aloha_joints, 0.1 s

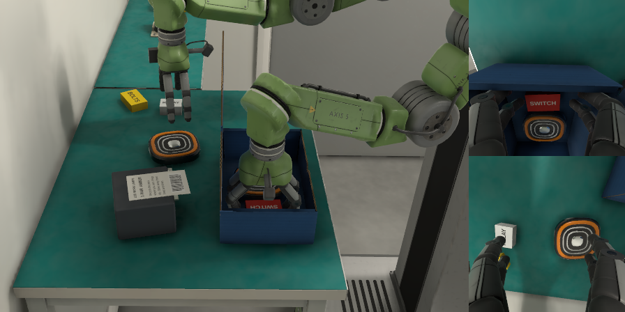R joints -14 13 48 41 134 128 45, 576 -72 89, 0 0 -100, -23 97 0, 126, tips 18 -74 147, 18 74 146, -18 74 147, -18 -74 146. L joints 18 -26 46 90 65 -146 -137, 384 271 49, 0 -10 -99, 100 1 0, 79, tips 18 48 147, 18 -47 146, -18 -47 146, -18 47 146. Torso joints 738. Base. Camera 449 1092 749, -1 -82 -57, -100 0 2
[0.320, -0.454, 0.810, 1.569, 1.130, -2.549, -2.391, 0.63, 0.018, 0.048, 0.147, 0.018, -0.047, 0.146, -0.018, -0.047, 0.146, -0.018, 0.047, 0.146, -0.249, 0.231, 0.845, 0.707, 2.344, 2.232, 0.794, 1.00, 0.018, -0.074, 0.147, 0.018, 0.074, 0.146, -0.018, 0.074, 0.147, -0.018, -0.074, 0.146, 0.738, 0.000, 0.000, 0.000]

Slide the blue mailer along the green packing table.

[0.362, -0.434, 0.802, 1.556, 1.131, -2.554, -2.429, 0.63, 0.018, 0.048, 0.147, 0.018, -0.048, 0.146, -0.018, -0.047, 0.146, -0.018, 0.048, 0.146, -0.323, 0.290, 0.785, 0.695, 2.359, 2.211, 0.873, 1.00, 0.018, -0.074, 0.147, 0.018, 0.074, 0.146, -0.018, 0.073, 0.147, -0.018, -0.074, 0.147, 0.738, 0.000, 0.000, 0.000]
